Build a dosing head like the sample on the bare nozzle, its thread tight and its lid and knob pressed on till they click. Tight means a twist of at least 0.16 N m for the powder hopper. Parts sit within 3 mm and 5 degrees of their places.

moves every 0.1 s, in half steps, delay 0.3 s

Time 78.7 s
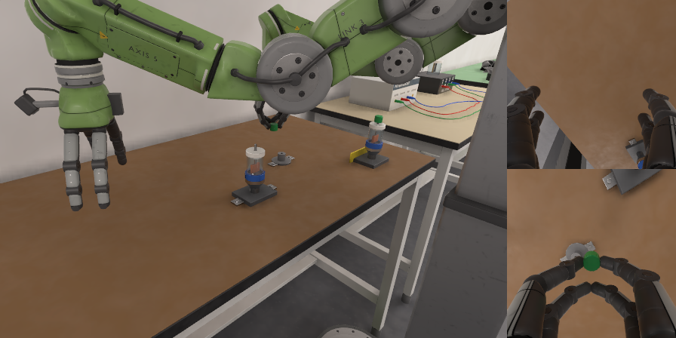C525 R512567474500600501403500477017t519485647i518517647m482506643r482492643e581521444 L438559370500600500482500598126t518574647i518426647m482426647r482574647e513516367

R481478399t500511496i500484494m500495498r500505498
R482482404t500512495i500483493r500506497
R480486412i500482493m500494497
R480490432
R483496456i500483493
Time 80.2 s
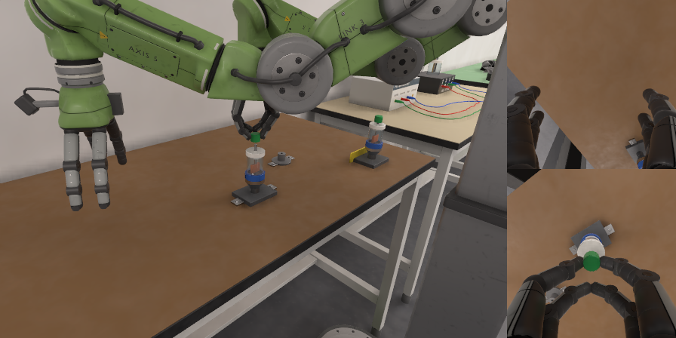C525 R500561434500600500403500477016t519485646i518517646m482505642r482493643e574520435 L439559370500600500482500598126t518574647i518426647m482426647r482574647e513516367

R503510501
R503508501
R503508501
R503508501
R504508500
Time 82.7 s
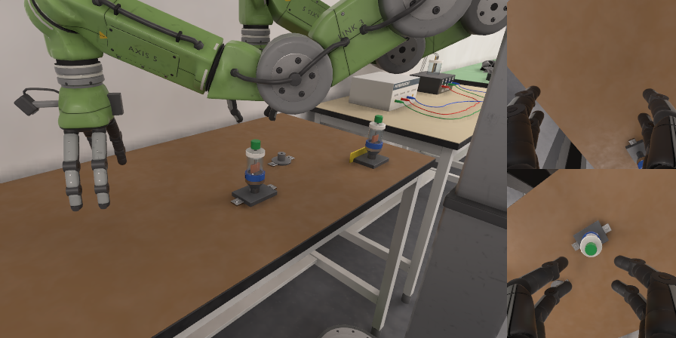C525 R500548434499600500403499477059t519463647i518537647m482536647r482464647e573514435 L438559370500600500482500598126t518574647i518426647m482426647r482574647e513516367

hold
hold
hold
R504498500
hold
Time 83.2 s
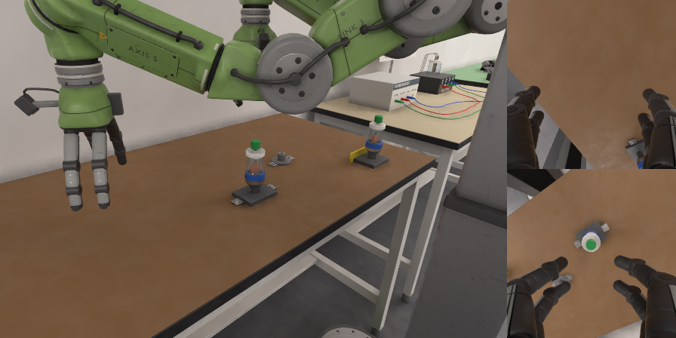C525 R500541434500600500403500477059t519462647i518537647m482538647r482462647e572507435 L438559370500600500482500598126t518574647i518426647m482426647r482574647e513516367

hold
hold
hold
hold
hold
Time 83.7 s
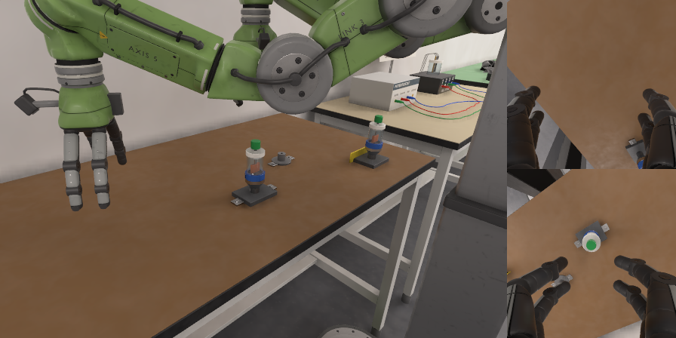C525 R500541434500600500403500477059t519462647i518537647m482538647r482462647e572506435 L439559370500600500482500598126t518574647i518426647m482426647r482574647e513516367

hold
hold
hold
hold
hold
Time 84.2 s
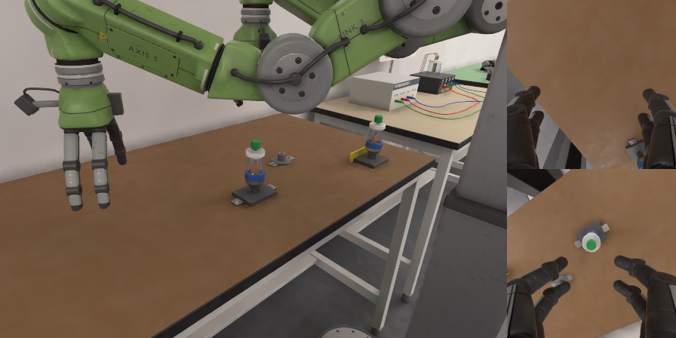C525 R500541434500600500403500477059t519462647i518537647m482538647r482462647e572506435 L439559370500600500482500598126t518574647i518426647m482426647r482574647e513516367

done
